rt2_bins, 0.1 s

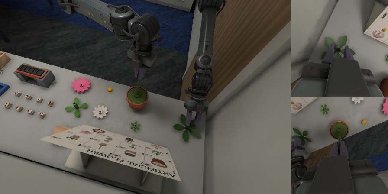R 269 18 248, 0 0 -100, -55 -84 0, 9. L 420 278 77, 61 -4 -79, -6 -100 0, 34. Base. Camera 671 -39 731, -52 13 -85, 7 99 11

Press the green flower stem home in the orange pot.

0 128 128 124 128 128 128 255 128 128 125 128 128 128 163 128 128 128
